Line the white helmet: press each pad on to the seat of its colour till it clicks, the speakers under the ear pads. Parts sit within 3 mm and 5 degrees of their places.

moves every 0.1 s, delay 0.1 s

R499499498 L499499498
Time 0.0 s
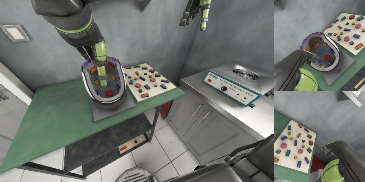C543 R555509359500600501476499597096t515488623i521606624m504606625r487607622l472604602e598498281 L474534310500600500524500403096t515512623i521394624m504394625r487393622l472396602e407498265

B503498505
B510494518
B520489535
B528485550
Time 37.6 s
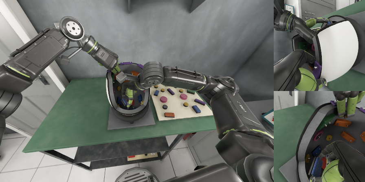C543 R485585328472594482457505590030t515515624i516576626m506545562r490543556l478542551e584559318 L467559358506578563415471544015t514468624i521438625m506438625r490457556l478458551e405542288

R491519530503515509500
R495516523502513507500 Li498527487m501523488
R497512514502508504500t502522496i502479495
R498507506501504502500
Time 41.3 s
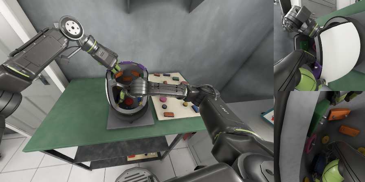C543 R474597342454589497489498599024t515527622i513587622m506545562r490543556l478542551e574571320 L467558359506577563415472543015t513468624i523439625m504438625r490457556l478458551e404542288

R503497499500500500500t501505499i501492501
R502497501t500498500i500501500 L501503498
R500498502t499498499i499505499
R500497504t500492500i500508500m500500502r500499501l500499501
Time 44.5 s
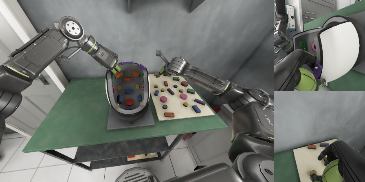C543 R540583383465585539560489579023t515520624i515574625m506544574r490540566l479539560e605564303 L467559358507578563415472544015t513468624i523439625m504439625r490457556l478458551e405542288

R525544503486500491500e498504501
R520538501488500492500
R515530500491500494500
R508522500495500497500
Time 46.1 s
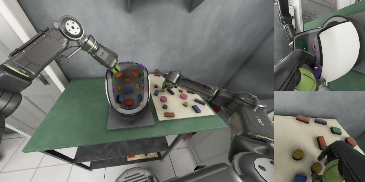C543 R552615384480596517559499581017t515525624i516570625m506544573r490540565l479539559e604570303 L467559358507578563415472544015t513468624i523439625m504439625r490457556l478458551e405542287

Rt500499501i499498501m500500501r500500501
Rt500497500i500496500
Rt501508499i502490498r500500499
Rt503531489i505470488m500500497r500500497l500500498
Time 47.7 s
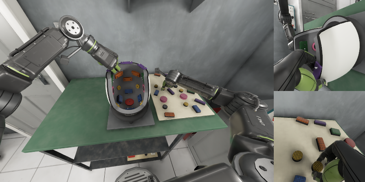C543 R552612385480596517559498581011t515528624i516565625m507544564r491541558l479540552e604569303 L467559358507578563415472544015t513469624i523439625m504439625r490457556l478458551e405542288

Rt501510498i501489497r499501499
Rt502515496i502485495
Rt502523493i503479492r499502499l500501500
Rt503526492i504476491
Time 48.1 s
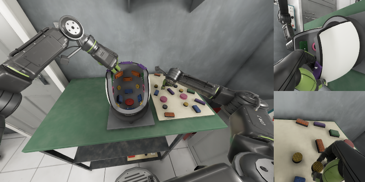C543 R551610385480596517559499581013t515527624i515564625m507545563r490542556l478541551e604568303 L467559358507578563415472544015t513469624i523439625m504439625r490457556l478458551e405542288

Rt503527491i505475491
hold
Rt502524492i502476491
Rt506524492i495476490
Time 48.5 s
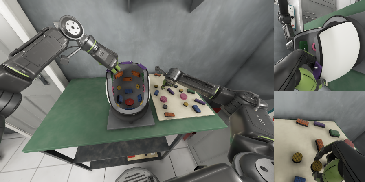C543 R551610385480596517559499581009t511529623i526562625m507545563r490543556l478542551e604568303 L467559358507578563415472544015t513469624i523439625m504439625r490457556l478458551e405542287

R500499498t510525491i495475488
Rt511522492i498477490
Rt510518495i498482493
R499493499t504512497i501490497l500500499
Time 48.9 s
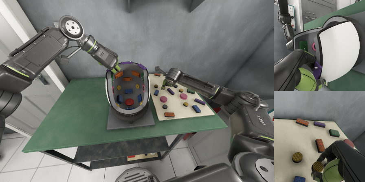C543 R551610384480596517559498581012t518527624i515563625m507545563r490543556l478542551e604568303 L467559358507578563415472544015t513469624i523439625m504439625r490457556l478458551e405542288

R497483498500499500500t499509498i501494498
R492472495500496500500t497506499i501496499e498490504
R485463491500494499500t496505499m500500501r500500501l501499501e497485506
R479456488501491498500t498509498i501491498
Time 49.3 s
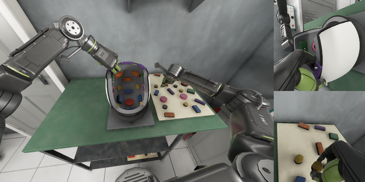C543 R549602383479596516556498583013t518527624i515565625m507545563r490543556l478542550e604566304 L467559358507578563415472544015t513468624i523439625m504439625r490457556l478458551e405542287

R474452485501488497500t500515496i502485496
R472448483502486495500t501518495i502483495
R471448482504485493500t501517495r500500499
R469448481505484492500t501516496i503486496m500500499 Li496527487m501524486
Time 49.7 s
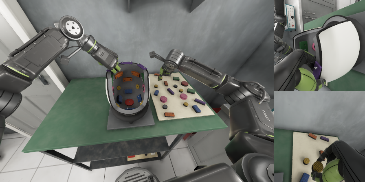C543 R538581377483597515539492592012t517527624i515564625m507545564r490543557l478541551e601559307 L467559358506578563415472544015t513468624i523439625m504439625r490457556l478458551e405542287

R468448480506482491500t500514496i502487496e484477513
R468450479508481489500t500513497i502488497e481475512
R467452478510480486500t500512497e478474512
R466458477509480485500i501489497l500501499e478476511
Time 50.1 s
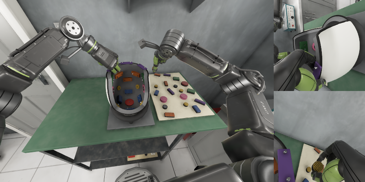C543 R524559368494597523511478597012t516527624i515565625m507545563r490543556l478541551e594549313 L467559358507578563415472544015t513469624i523439625m505439625r490457556l478458551e405542287

R467466477508481485500t500510498i501490497e476478510
R466477475507481485500t500509498i501491497e478481508
R466488474505480484500t499508498i501492498
R467501474502480482500t500508498i501493498
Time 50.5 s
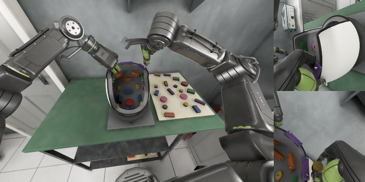C543 R510546359509593535475468592013t516527624i515565625m507545563r490543556l478542550e584539317 L467559358507578563415472544015t513469624i523439625m505439625r490457556l478458551e405542288

R471515475500481480500t500511497i501489497l500500501
R477526479499484479500t501512497i502488497
R485531485499487480500t501514496i502486496
R492532491499490481500l501500500
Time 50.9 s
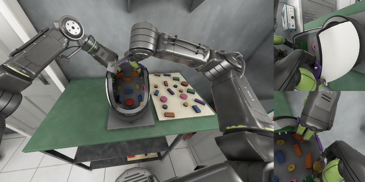C543 R499554350528588539444481581012t516527624i515565625m507545563r490543556l478542551e574536320 L468559358507578563415472544015t513468624i523439625m505439625r490457556l478458551e405542288

R497532495500492482500
R499532499501493482500
R499531502501494483500e487504503
R498533506503493483500
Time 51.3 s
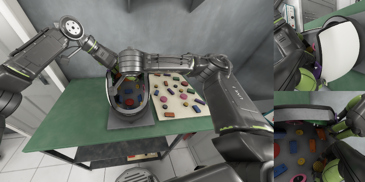C543 R497568349546577544432499573012t516527624i515565625m507545563r490543556l478542551e567539322 L468559358507578563415472544015t513468624i523439625m505439625r490457556l478458551e405542288

R497535511504492484500
R497535514505493485500
R497531515505493488500
R499524514504493491500
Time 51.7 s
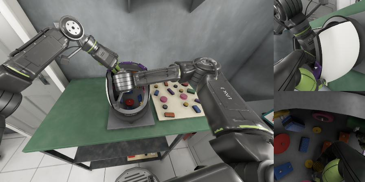C543 R496583355558561554426512566012t516527624i515565625m507545563r490543556l478542551e562543324 L468559358507578563415472544015t513468624i523439625m505439625r490457556l478458551e405542288

R502515511503495495500
R503508506502498498500
R503502502
R502499500500500500500
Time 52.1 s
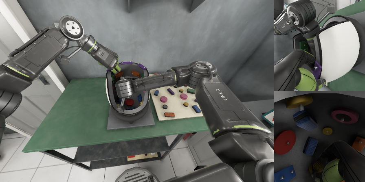C543 R496589360560554559424516563012t516527624i515565625m507545563r490543556l478542551e561546324 L468559358507578563415472544015t513468624i523439625m505439625r490457556l478458551e405542287

hold
Rt500513497
hold
hold
hold
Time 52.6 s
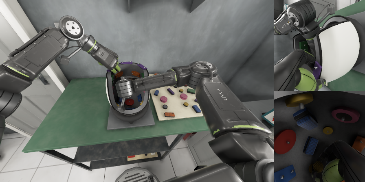C543 R497589360560554559424516562012t515527624i515565625m507545563r490543556l478542551e562546324 L468559358507578563415472544015t513468624i523439625m505439625r490457556l478458551e405542288

R501498499t500512497i502488497
Rt500511497i502489497
hold
Rt501510498i502490497 Lt509448465
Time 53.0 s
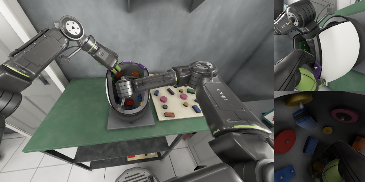C543 R497589360560554559424516562012t515527624i515565625m507545563r490543556l478542551e562546324 L468559358507578563415472544015t513468624i523439625m505439625r490457556l478458551e405542288

R501500498
R501502498502499500500i501489497
R501504498503498499500t501512497i501488497
R503503499t501513497
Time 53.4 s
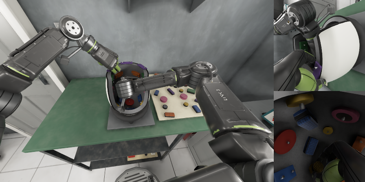C543 R497589360559554560423515562013t514527624i516564625m507545563r490543556l478542551e562547324 L468559358507578563415472544015t514468624i523439625m505439625r490457556l478458551e405542288

R504502501e502498500
R504501502t502511497i502490497
R503500502t501508498i501492498
R503501501t501506498i501494498m500500501
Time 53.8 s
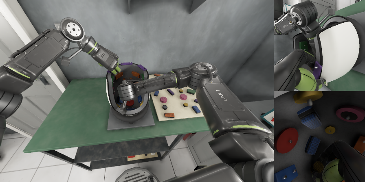C543 R498592361559552562423515562012t514527624i515564625m507545563r490543556l478542551e563547324 L468560358507578563415472544015t514468624i523439625m505439625r490457556l478458551e405543287

R503500501i501493498r500500501l500499501
R504500501t501509498i501491497
R504500501t502514497i502486496
Rt502523493i503478492
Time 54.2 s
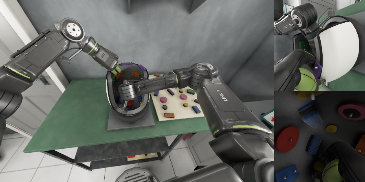C543 R499592362559552561423515562013t515527624i515565625m507545563r490543557l478541552e564548324 L468560358507578563415472544015t514468624i523439625m505439625r490457556l478458551e405543287

R502500500t503528490i505474489
Rt503526491i505474490r500500499l501500499
Rt503525492i505476491
Rt502518495i501482494l500500499
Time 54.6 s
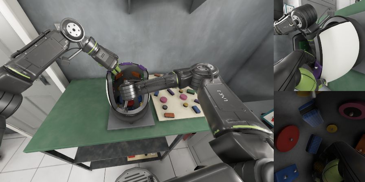C543 R499593362559552562423515561011t514528624i517564625m507545563r490543557l478541552e564548324 L468560358507578563415472544015t514468624i523439625m505439625r490457556l478458551e405543288

Rt504506499i494493498l500500501
Rt504498500i494502499r500500501
Rt503497500i498503500l500500501
Rt501496500i499505500
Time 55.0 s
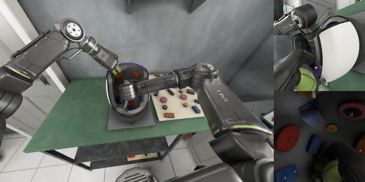C543 R499593362559552562423515561013t514526624i517565625m507545563r490542556l478541552e564548324 L468560358507578563415472544015t514468624i523439625m505439625r490457556l478458551e405543288

Rt501494500i499507500m500499505r500499504l500500502
Rt501493500i499508500m500500506r500499504l501498505
Rt501493501i499508501m499500506
R501499499t501493501i499507501m499500506r500500502l500500503
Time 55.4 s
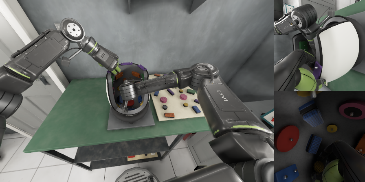C543 R499593362559552562423515561019t515523624i515570625m507544567r490541560l478541554e564548324 L468560358507578563415472544015t514468624i523439625m505439625r490457556l478458551e405543288

R499497496i499507501r500500502l500500502
R496496493t500495501i499506500m500500502
R494494491t500499501i500501500m500500502r500500502l501499502
R494493491t499503500i500497500r500500502
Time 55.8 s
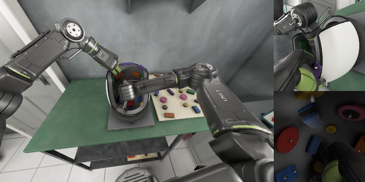C543 R498592361559552561423515562029t516517625i515577626m506544573r490541563l478540558e563548324 L468560358507578563415472544015t514469624i523439625m505439625r490457556l478458551e405543287

R496495494i500496500
R499497497r500499501l500500501
Rt500502500i500498500r500499501
Rt500505500i500494500r500499501
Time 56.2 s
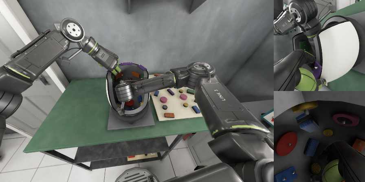C543 R496590358559552561423515562025t515519625i515575626m506544574r490541565l479539559e561547324 L468560358507578563415472544015t514468624i523439625m505439625r490457556l478458551e405543287

hold
Rt500505500i500494500r500500501
Rt500505500i500494500
Rt500505500i500494500
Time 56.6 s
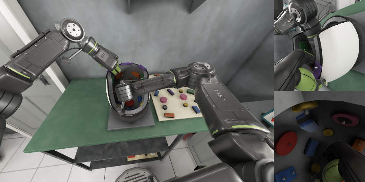C543 R496590358559552561423515562017t515524625i515569626m506544574r490540566l478539560e561547324 L468560358507578563415472544015t514468624i523439625m505439625r490457556l478458551e405543287

Rt500505500i500493500
Rt500505500i501493500
Rt500505500i501493500
Rt500505500i501494500
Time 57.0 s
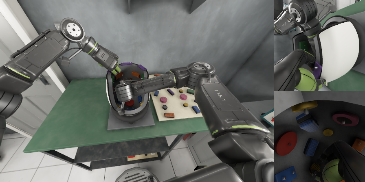C543 R496590359559552561423515562007t515530625i516561626m506544574r490540566l478539560e561547324 L468560358507578563415472544015t514468624i523439625m505439625r490457556l478458551e405543287

Rt500506500
Rt500502499i500497499
Rt500508497i501491497m500500499r500500499l501500499
Rt500502500i500500499m501500500r499500500l501500500
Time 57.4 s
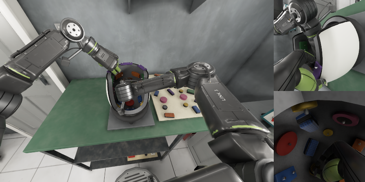C543 R496590359559552561423515562000t515536624i516555625m506544574r490540566l478539560e561547324 L468560358507578563415472544015t514468624i523439625m505439625r490457556l478458551e405543287

R502500500i500502501m500499500r499500500
R503500501m500500501r500500501
R504500502 L503501497
R505501503 L502501497
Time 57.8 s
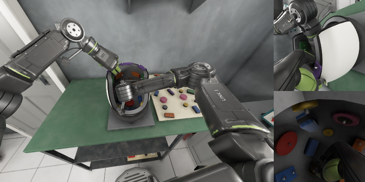C543 R496591359559552562422515561000t515538624i516556626m506543574r490540566l479539560e561547324 L468560358507578563415472544015t514468624i523439625m505439625r490457556l478458551e405543288

R506502504 L502501496
R507503505 L502500497
R508504506i499501500 L502500497
R509504506 L501500497
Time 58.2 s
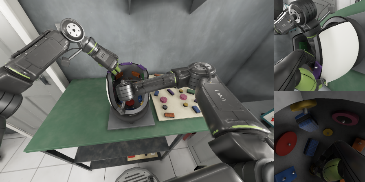C543 R496590360558552562422514561000t515538625i516555626m506544575r490540566l479539560e562547325 L467560359507578563415472544015t514468624i523438625m505439625r490457556l478458551e405543288

R509504506i499502500
Rt500499500
hold
Rt500498500
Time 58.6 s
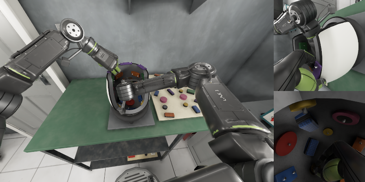C543 R496590360558552562422514561000t515539624i516556625m506544575r490540566l479539560e562548325 L467560359507577563414472544015t514468624i523438625m505439625r490457556l478458551e405543288

R508504504t501493501i499506500
R505502501t501492501i499507500 L504501498
R500499496500499499500t501491501i499508500 L505501499
R497496489498496498500t500496500m500500499 L505501499
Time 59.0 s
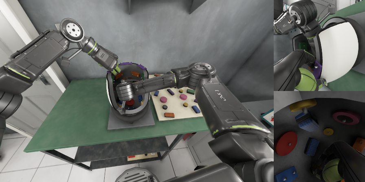C543 R496591360559552562422515561003t515533624i516559625m506544575r490540566l479539560e562548325 L467560358507578563415472544015t514468624i523438625m505439625r490457556l478458551e405543288

R497493482495492496500t500501500i500502500
R500491476490487492500i500498500
R503490471487482489500t500493500i500506500e512484497
R507489466484478487500t500490500i500509500e515482495
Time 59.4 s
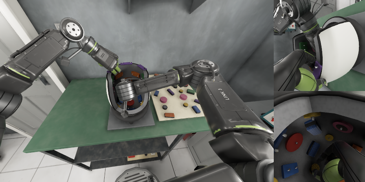C543 R495588351554553565416529546006t515532625i515562625m506544574r490540566l479539560e562545324 L467560358507578563415472544015t514468624i523439625m505439625r490457556l478458551e405543288

R509489462482477487500e518484495
R512489460481476487500
R515489460480476487500
R521492461478476488500
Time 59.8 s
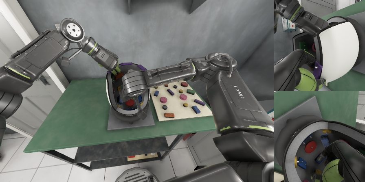C543 R498584335541561568415553504020t515522625i516571625m506544574r490540566l479539560e570538322 L467560358507578563415472544015t514468624i523439625m505439625r490457556l478458551e405543288

R525494465478477488500
R530498473479479487500
R534503483481481487500
R539510493480480488500
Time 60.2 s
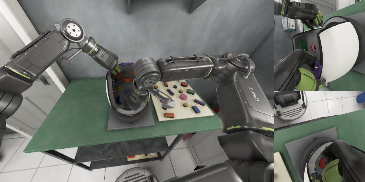C543 R509584321532574559434562459020t515522625i516571625m506544574r490540566l479539560e580536319 L467560358507578563415472544015t514468624i523439625m505439625r490457556l478458551e405543288

R542515500480479488500
R542519505479478490500
R540521509479479494500
R539522511478481497500
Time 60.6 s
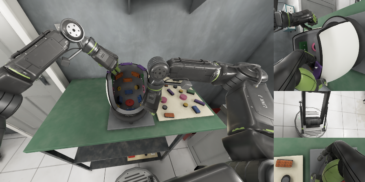C543 R526592322528585545463552423020t515522625i516571625m506544574r490540566l479539560e591543314 L467560358507578563415472544015t514468624i523439625m505439625r490457556l478458551e405543288

R537521511478483500500
R535521511478484504500e514514491
R532521511478486506500e510512493
R527519509481489507500
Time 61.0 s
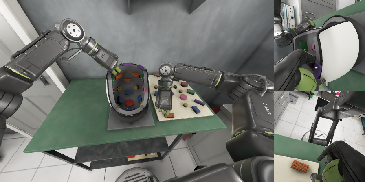C543 R542602326517597519484522404020t515522625i516571625m506544574r490540566l479539560e600552309 L467561358507578563415472544015t514468624i523439625m505439625r490457556l478458551e405543287

R521517506485492507500
R512515503491495504500
R504513500
R500507498
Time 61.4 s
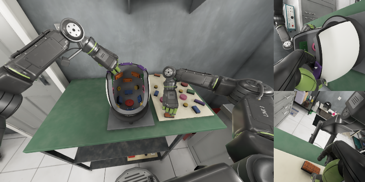C543 R549610328508600500494501400020t515522625i516571625m506544574r490540566l479539560e601556307 L467560358507578563415472544015t514469624i523439625m505439625r490457556l478458551e405543287

hold
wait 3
R500499499
R499499499
hold
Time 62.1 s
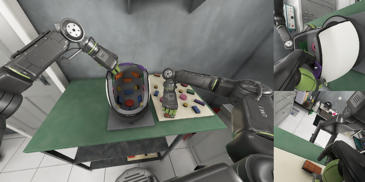C543 R549611328508600501494501400020t515522625i516571625m506544574r490540566l479539560e601557307 L467560358507578563415472544015t514469624i523439625m505439625r490457556l478458551e405543287

hold
hold
R501505498
R503510497
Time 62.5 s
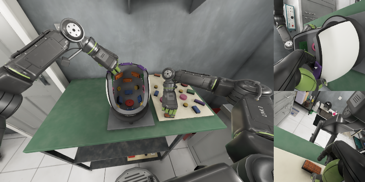C543 R549611328508600501494502400020t515522625i516571625m506544574r490540566l479539560e601557307 L467560358507578563415472544015t514469624i523439625m505439625r490457556l478458551e405543287

R503512497
R501510498t500502500i499501500
R500508498t500508499i500495500r500500499l500500499
R500505498t500506500i500497500l500500499
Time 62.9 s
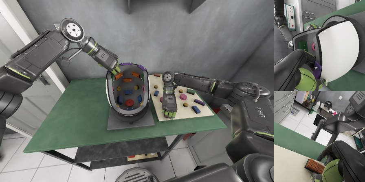C543 R550616328508600501494501400019t515523625i515572625m506544574r490540566l479539560e601559307 L467560358506578563415472544015t514469624i523439625m505439625r490457556l478458551e405543287

R500502499t500505500i500496500l500501500
R500500499i500496500l500500501
hold
Rt501508498i501492498
Rt503528489i504475490m500500498r500500498l500500498
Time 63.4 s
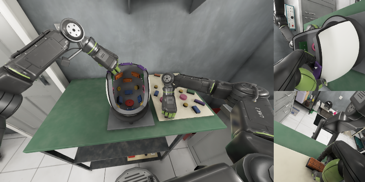C543 R550618327508600501494501400012t515528625i515567625m506544574r490540566l479539560e601560307 L467560358506578563415472544015t514469624i523439625m505439625r490457556l478458551e405543287

Rt505542478i507461480m500500497r500500497l501500497
Rt505539480i506464482m500500497
R500498499t505537482m500500497r500500497l501501497
R500495499t505534484i506466484m500500497r500500497
